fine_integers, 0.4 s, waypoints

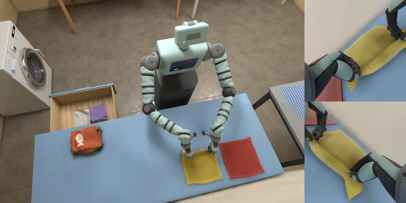R 659 -81 837, 0 14 -99, 100 -1 0, 0, tips 13 34 103, 17 47 105, 3 46 104. L 663 66 837, 0 -14 -99, -100 1 -1, 1, tips 14 -34 103, 18 -48 104, 4 -48 104. Base. Camera 808 -386 2147, -42 10 -90, 22 98 0
65851,-8148,83663,-21589,-21427,-1516,0,1309,3429,10315,1669,4727,10482,322,4559,10387,66342,6645,83702,21446,-21618,1517,140,1403,-3422,10268,1752,-4848,10437,362,-4796,10404,0,0,0

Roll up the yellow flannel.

63391,-8109,86551,-21662,-21512,-1732,0,1506,5097,9605,1659,3546,9975,347,4241,10247,63839,6680,86602,21450,-21644,1660,0,1483,-4832,9655,1694,-3807,10025,361,-4391,10228,-4,-8,0
